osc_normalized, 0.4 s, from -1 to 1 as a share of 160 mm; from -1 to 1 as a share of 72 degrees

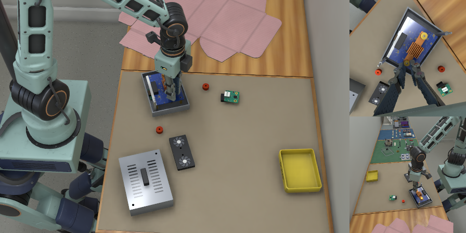R 354 137 62, 0 0 -100, 44 90 0, 14. Base. Camera 417 -712 1176, -4 56 -82, 100 6 -1

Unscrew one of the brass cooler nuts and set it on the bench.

[-0.015, -0.019, 0.000, -0.001, 0.001, -0.359, 0.57, 0.000, 0.000, 0.000]
